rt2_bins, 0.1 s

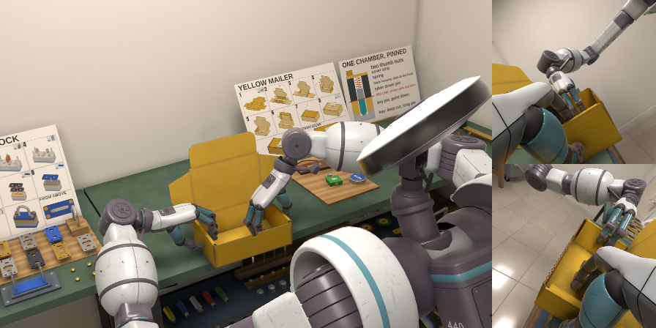R 711 -28 907, -2 -10 -99, 5 99 -10, 56, tips 21 20 153, 30 96 155, 6 97 154. L 733 175 926, -4 -55 -84, 5 83 -55, 23, tips 22 -40 151, 30 -83 153, 6 -84 153. Base. Camera -561 690 1849, 80 -40 -45, -47 -88 -5

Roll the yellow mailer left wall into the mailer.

0 128 128 128 128 128 128 130 128 128 128 128 128 128 128 128 128 128 127 127 146 127 128 252 128 128 128 128 128 128 128 128 128 128 128 128
